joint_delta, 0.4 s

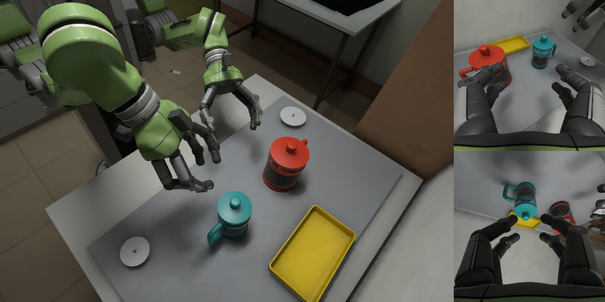R joints -2 9 75 49 65 -132 -63, 636 -113 206, 45 28 -85, -53 85 0, 36, tips 18 -26 147, 18 26 146, -18 26 146, -18 -26 146. L joints -9 -37 70 90 42 -72 89, 571 39 151, 78 -45 -43, -50 -87 0, 85, tips 18 51 147, 18 -50 147, -18 -50 147, -18 51 147. Torso joints 698. Base. Camera 825 -265 600, -39 44 -81, 71 70 4

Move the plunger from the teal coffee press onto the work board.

R479609357465410622420501t500500500i500500501m500500501r500500501 L458613376401509693358501t500500500i500499500m500499500r500501500 B500500500
